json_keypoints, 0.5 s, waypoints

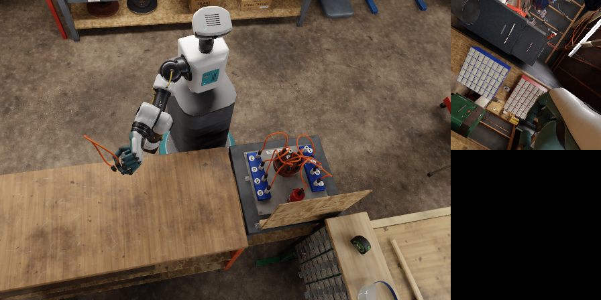R 468 -545 1302, 18 -97 -15, 98 18 0, 2, tips 17 35 105, 18 59 108, 7 45 63, -10 43 56, -22 41 51. Base. Camera 1003 -498 2387, -37 27 -89, 43 90 10
{"arm": {"points": [447.3, -428.3, 1319.3, 457.7, -547.0, 1301.6, 479.0, -543.1, 1301.6], "thumb": [17.5, 35.4, 104.8], "index": [18.3, 59.4, 107.6], "middle": [6.6, 44.8, 63.1], "ring": [-9.9, 43.2, 55.8], "little": [-21.6, 41.4, 50.7]}, "base": [0.0, 0.0, 0.000]}

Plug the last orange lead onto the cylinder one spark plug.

{"arm": {"points": [426.2, -396.2, 1347.7, 460.6, -510.1, 1329.5, 479.2, -502.7, 1329.5], "thumb": [21.5, 61.5, 85.9], "index": [26.2, 27.4, 80.6], "ring": [-10.0, 43.4, 55.6], "little": [-20.7, 40.2, 52.0]}, "base": [0.0, -0.2, 0.000]}
